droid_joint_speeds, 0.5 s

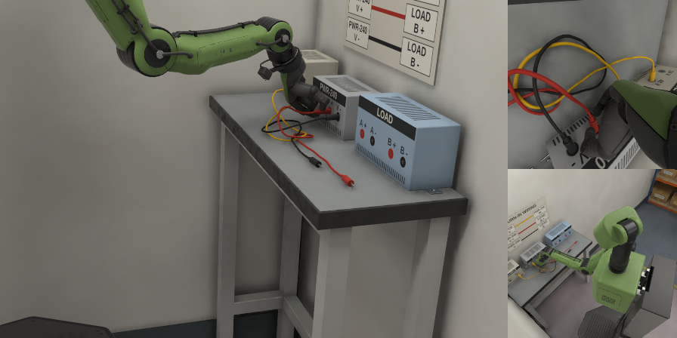R joints 26 -1 71 -59 -103, 662 -195 42, 60 -57 -55, 23 79 -57, 12, tips 18 28 107, 17 67 107, 7 43 72, -10 40 64. Torso joints 759. Base. Camera -294 -1323 460, 53 77 -36, 83 -55 4

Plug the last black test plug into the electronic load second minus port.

[-0.17, -0.09, 0.69, -0.50, 0.33, 0.87, 0.000, 0.000, 0.000, 0.000, 0.000, 0.000, 0.000, 0.000, 0.000, 0.000, 0.000, 0.000, 0.000, 0.000, 0.000, 0.000]
